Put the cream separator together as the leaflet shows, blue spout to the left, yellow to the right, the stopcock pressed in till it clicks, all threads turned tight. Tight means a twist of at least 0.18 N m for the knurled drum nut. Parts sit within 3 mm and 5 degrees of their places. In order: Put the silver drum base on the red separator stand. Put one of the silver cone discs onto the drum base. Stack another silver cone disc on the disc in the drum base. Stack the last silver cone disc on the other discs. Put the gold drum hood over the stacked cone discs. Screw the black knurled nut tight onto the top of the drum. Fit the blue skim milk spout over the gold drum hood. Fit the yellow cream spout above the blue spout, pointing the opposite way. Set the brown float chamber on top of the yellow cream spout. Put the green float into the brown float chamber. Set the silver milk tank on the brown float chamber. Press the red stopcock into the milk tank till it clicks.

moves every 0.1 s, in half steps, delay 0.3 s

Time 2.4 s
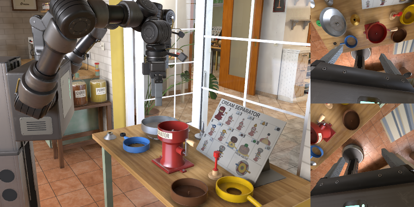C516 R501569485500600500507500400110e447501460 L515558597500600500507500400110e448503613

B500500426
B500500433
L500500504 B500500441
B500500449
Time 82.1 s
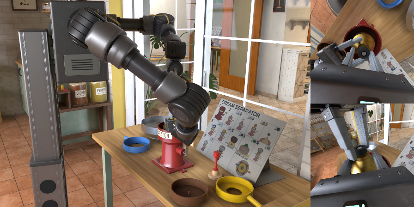C516 R523616580482510598598499518059e528565465 L524611576500600500525500597042e514515630

L502500500500384500500
L502500500500384502500e500500500
L504500502500384502500e502494494
L504502502500386500500e502498494
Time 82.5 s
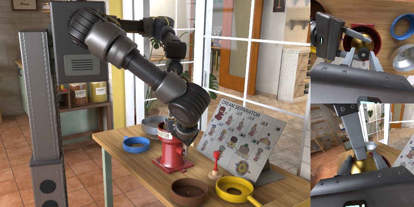C516 R523616580482510598598499518059e528565465 L524611576500600500456500590042e514516630

L502502500500384500500e500496500
L502502500500384500500
L502500500500388500500e500504500
L502502500500412500500e502492494
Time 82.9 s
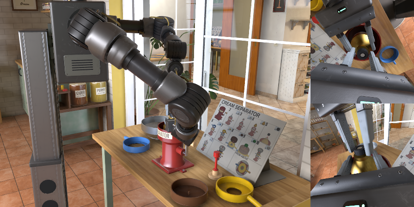C516 R523616580482510598598499518059e528565465 L524611576500600500405500531042e514516630

L502504500500442500460
L502504500500470500460
L502502502500494502460
L502500502500540502464
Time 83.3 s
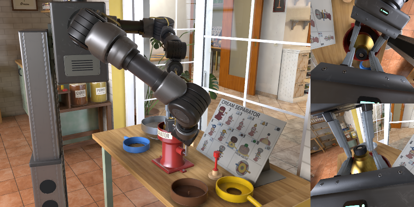C516 R523616580482510598598499518059e528565465 L524611576500600500409500459042e514516630

L500500498500584500500
L500500498500608500500e506474488
L500500498500614502500
L502500500500616502500
